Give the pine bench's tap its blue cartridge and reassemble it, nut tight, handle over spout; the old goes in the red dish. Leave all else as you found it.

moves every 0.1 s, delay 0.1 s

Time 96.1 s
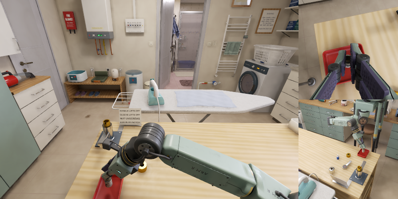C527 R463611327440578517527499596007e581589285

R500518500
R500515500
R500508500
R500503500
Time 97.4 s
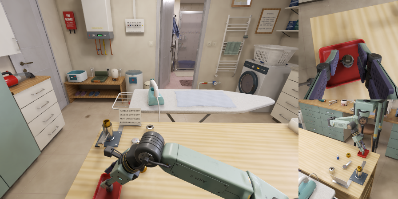C527 R463617327439578517527499596034e581594283

R504487499500501500500
R510480502500502500500
R516477507500504500504
R526482518500509500500
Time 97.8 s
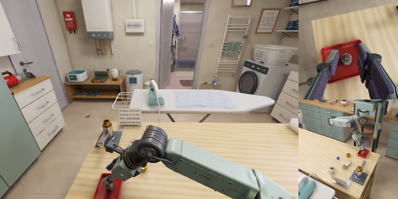C527 R466611328440578519528499596034e582591282

R535490529500513501500
R540498536500516501500
R543501540500519500500
R544501541499520500500
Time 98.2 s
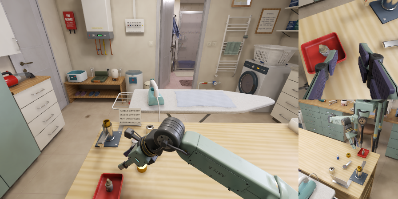C527 R480608339444577530546499589038e585590274

R545501541500520500500
R545501541500519500500
R543501540500518500500
R539501536500517500500
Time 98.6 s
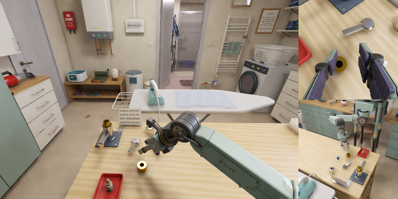C527 R499608357453577543568500573038e587589268

R532501528501514499500
R523500520501510499500
R514500513500506500500
R505500506500503500500
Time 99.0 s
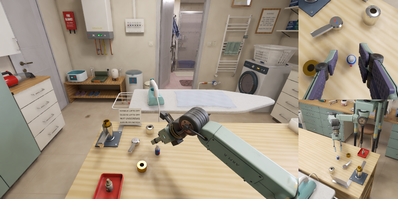C527 R511608367462577551580500560038e588587268

R501500502
hold
hold
R500503500
R499507501
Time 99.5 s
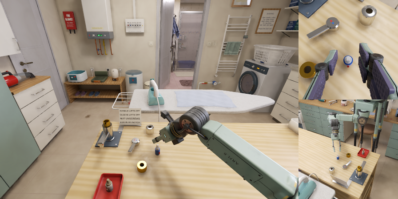C527 R511608368463577551581500559038e587587268

R498513502
R498517503500501500500
R498518503
R498515503
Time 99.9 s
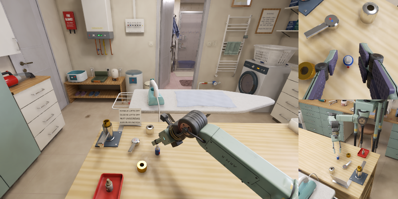C527 R511613369463577551581500558038e587589268

R498511501
R499507501
hold
hold
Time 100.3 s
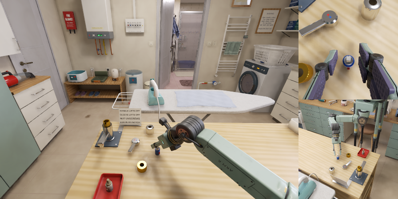C527 R510618370463577552581500558038e587592268

hold
R501500500500500500462
hold
R500500500
hold
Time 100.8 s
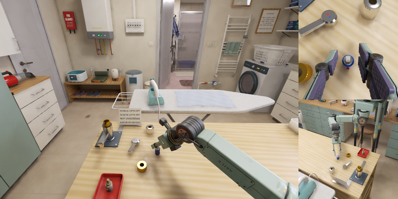C527 R510618370463577552581500558035e587592268

hold
hold
hold
hold
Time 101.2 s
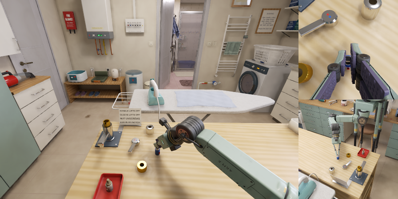C527 R510618370463577552581500558008e587592268

hold
hold
hold
hold
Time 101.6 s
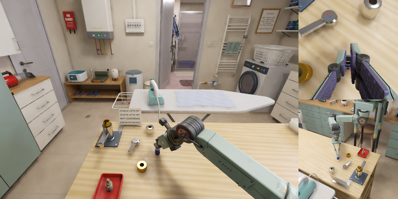C527 R510618370463577552581500558007e587592268

R500496500
R500491500
R498483501500501500500
R494477502500502500500
R483475507500505500500e495483519
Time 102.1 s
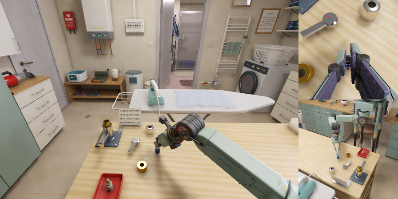C527 R510615370463577552582500558007e587590269

R471476511500507500500
R461478515500510500500
R454477518501513500500
R451478519501514500500
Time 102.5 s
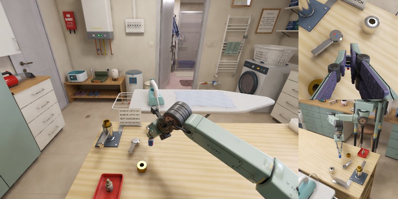C527 R500605374468577555587500550007e583581280

R452479518501513500500
R451479518500513500500
R452479518500513500500
R451478519501514500500
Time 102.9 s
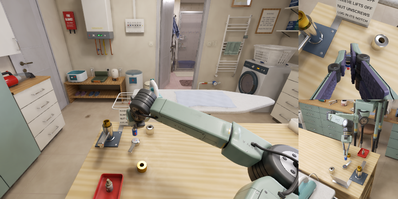C527 R480596381480577560595500532007e569566300

R451478518501514500500
R452479518501513500500
R453480518500513500500
R458485516500512500500e445497528
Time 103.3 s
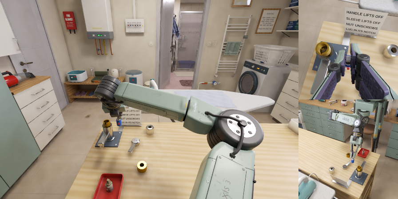C527 R460587389492577563599499513007e547554315

R465491513501510500500e454506523
R479503508501506500500e472508514
R489508505
R496509502500501500500
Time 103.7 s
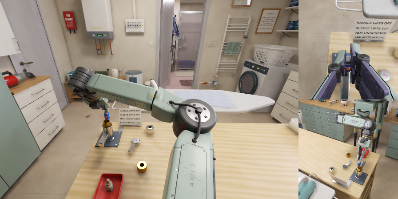C527 R445584394501577564600499499007e528554324

R499507501
R500504500
hold
hold
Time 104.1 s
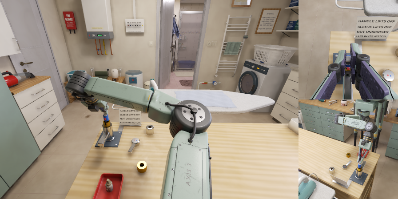C527 R444586395502577564600499498007e527555325

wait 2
R500501500
R500503500
R500505500
R500506500
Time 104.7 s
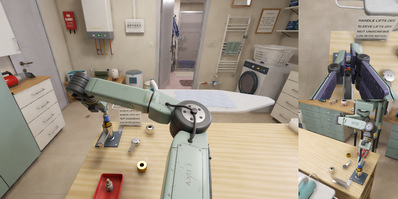C527 R444587395502577564600499498007e527555325

R500505500
R500505500
R501506500
R501507500
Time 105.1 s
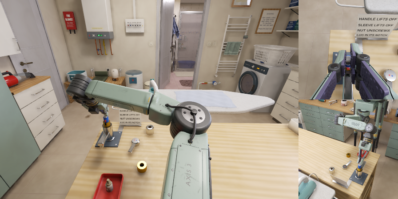C527 R444589395502577564600499498007e527556326

R500508500
R500508501
R500508501
R500508500
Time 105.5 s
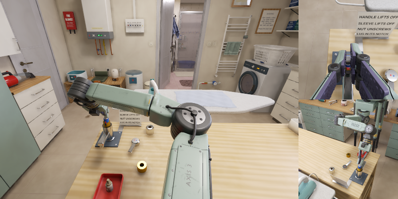C527 R444592395502577564600499498007e527557326

R500508500
R500508501
R500507501
hold
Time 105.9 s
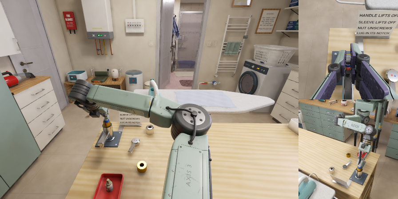C527 R444593395502577564600499498007e528558326

R500503501
R500501501
R500500501
hold
hold
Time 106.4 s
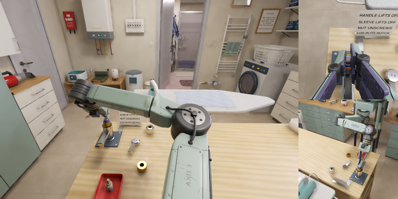C527 R444593395502577564600499498007e528558326

R500500500500500500531
hold
hold
hold
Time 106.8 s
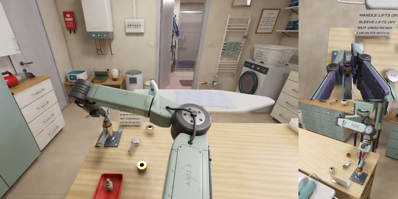C527 R444593395502577563600499498013e528558326

hold
hold
hold
hold
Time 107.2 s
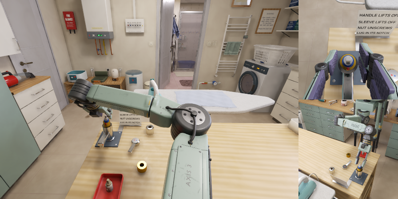C527 R444593395502577564600499498038e528558326

R500499500
R500494498
R501487495500499500500
R503481491499498500500
R507482487497496500524
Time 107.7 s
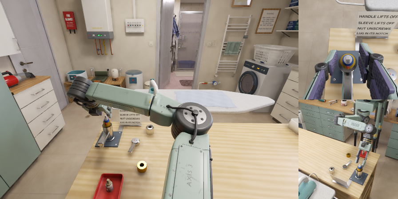C527 R444590394501577563600499499038e528557326

R514495482494493500500
R522508478491489500500
R526519476489486499500
R529523475488484498500
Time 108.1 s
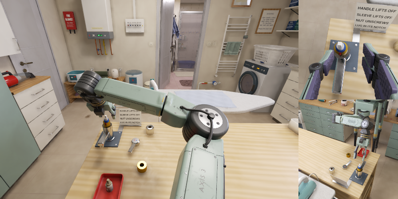C527 R451589386494583556599500511056e536556322

R529524474487484497500
R529524475487484497500
R529524474487484496500
R530524474488484496500
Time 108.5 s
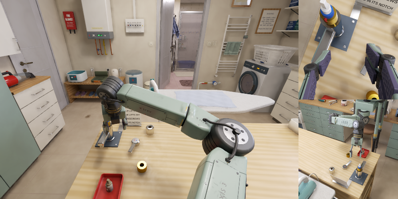C527 R463599375487591539594500533062e550564317

R530524474488484495500
R529524474489484494500
R530524474489484493500
R529523474489485493500e513514490
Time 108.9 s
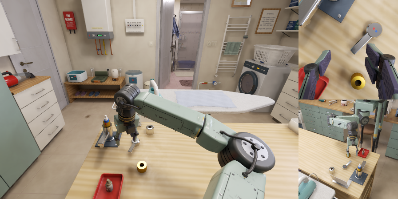C527 R475608364487597521584500554062e560571311

R529523475490485492500
R528522476491485492500
R525519479492487493500
R520515483493490494500e509495490
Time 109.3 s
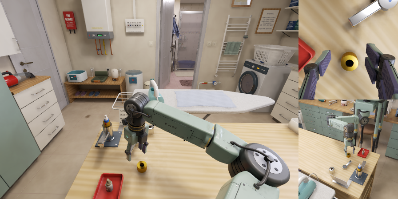C527 R487617354494600506571500571062e566575306

R514510489496493495500e505485492
R508506493498496497500e503485494
R504503497
hold
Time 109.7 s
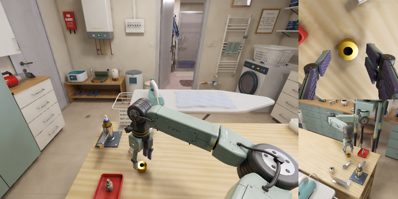C527 R492622350500600500564500577062e568572303

hold
hold
R499503500
R499506500
R499512500
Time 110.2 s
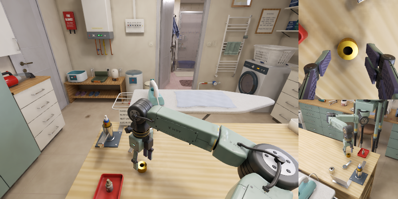C527 R492622350499600500564500577062e568572302

R500515500
R500516500
R500514500
R499510501
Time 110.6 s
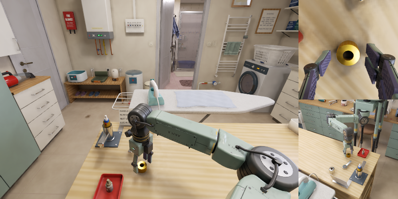C527 R492628350500600500564500577062e569575302

R500506501
hold
R500501500
R500500500500500499460
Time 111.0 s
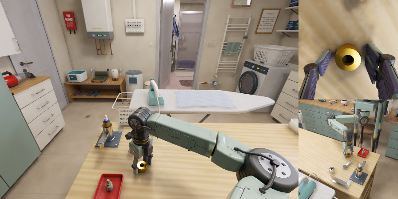C527 R492631350499600500564500577062e569576302

R500500500499500499460
R500500500500500500460
R500500500500500500460
R500500500500500500460
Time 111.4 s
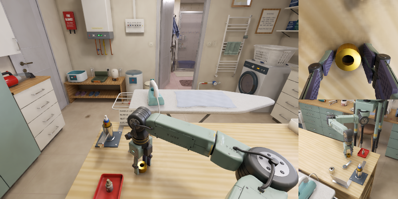C527 R492631350500600500564500577049e568576303

R500500500500500500460
R500500500500500500490
R500500500500500500490
R500500500500500500490
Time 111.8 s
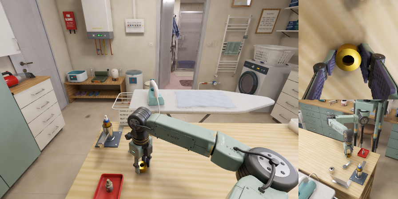C527 R492631350500600500564500577042e568576303

hold
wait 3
R500495500
R500490500
R498481501500499500500
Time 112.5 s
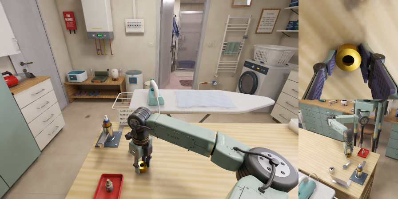C527 R492630350500600500564500577041e568576303

R495475505500498500500
R487471513500496500500
R479470521500494500500
R470470527500493500500
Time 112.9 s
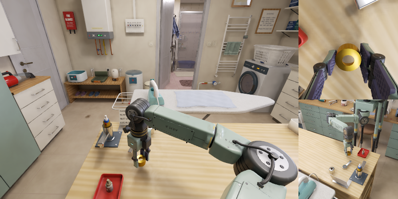C527 R489621353500600500562500579041e566571305

R466469532500491500500
R465469533500491500500
R465469534501491500500
R465469533501491500500
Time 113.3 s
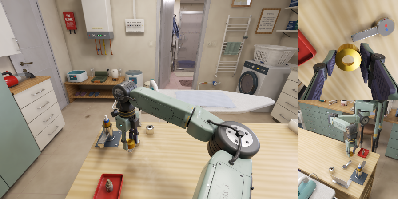C527 R476608365500600499552501585041e550564317

R465469534501490500500
R466470533501490500500
R465470534501490500500
R464473535501491500500
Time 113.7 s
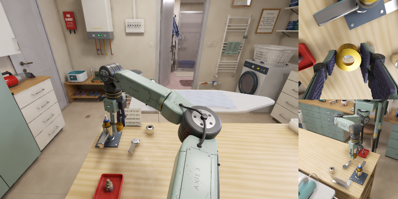C527 R462595379500600499540501592041e530558325

R464480534501491500500
R470493529502493500500
R477505523502494500500
R487516515
